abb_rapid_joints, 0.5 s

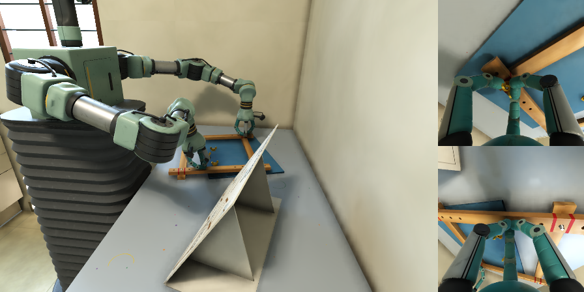R joints 73 16 -93 114 -155 99 95, 436 33 44, 26 17 -95, -88 44 -17, 0, tips 0 -7 146, 3 3 145, -7 1 146. L joints 86 42 -108 58 -106 85 -94, 597 400 35, 0 0 -100, 9 -100 0, 7, tips 0 6 131, 12 -15 131, -10 3 131. Torso joints 382. Base. Camera 583 -795 500, -9 91 -41, 99 11 1
T_ROB_R: MoveAbsJ [73.4,15.6,-93.3,113.9,-155.1,99.1,95.0], vmax, fine, tool0;
T_ROB_R: g_MoveTo 0.0;
T_ROB_R: Set_thumb [0.0,-6.6,146.0];
T_ROB_R: Set_index [3.2,3.1,145.3];
T_ROB_R: Set_middle [-6.9,1.1,146.4];
T_ROB_L: MoveAbsJ [86.2,41.8,-107.6,57.9,-106.2,84.6,-93.8], vmax, fine, tool0;
T_ROB_L: g_MoveTo 7.4;
T_ROB_L: Set_thumb [0.0,6.0,131.4];
T_ROB_L: Set_index [11.7,-14.9,130.5];
T_ROB_L: Set_middle [-9.7,3.0,130.9];
Set_torso [381.9];
Set_base [0.0,0.0,0.0];

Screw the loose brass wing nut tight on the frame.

T_ROB_R: MoveAbsJ [73.3,15.6,-93.6,113.7,-155.1,99.1,95.0], vmax, fine, tool0;
T_ROB_R: g_MoveTo 31.8;
T_ROB_R: Set_thumb [0.0,16.8,130.2];
T_ROB_R: Set_index [-23.8,-13.4,121.7];
T_ROB_R: Set_middle [24.3,-14.2,120.6];
T_ROB_L: MoveAbsJ [85.4,41.3,-106.2,56.1,-106.9,85.5,-73.3], vmax, fine, tool0;
T_ROB_L: g_MoveTo 11.6;
T_ROB_L: Set_thumb [0.0,9.6,131.7];
T_ROB_L: Set_index [13.7,-16.0,131.4];
T_ROB_L: Set_middle [-12.4,1.9,131.1];
Set_base [0.0,0.2,0.0];
